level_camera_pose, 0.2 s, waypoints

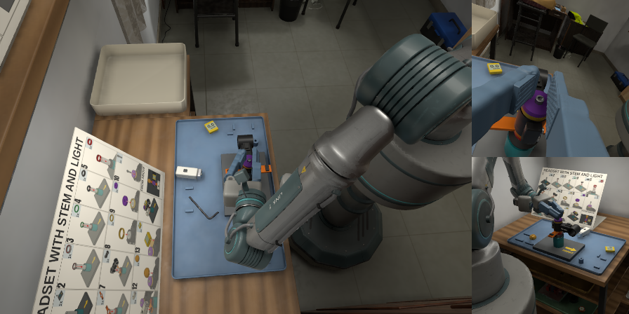R 62 626 350, 8 26 96, 100 -6 -7, 15. Camera 801, 3 88 48, 100 -3 0
R516656337508526596600494493015

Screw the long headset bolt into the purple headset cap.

R515656338467526591593495536015
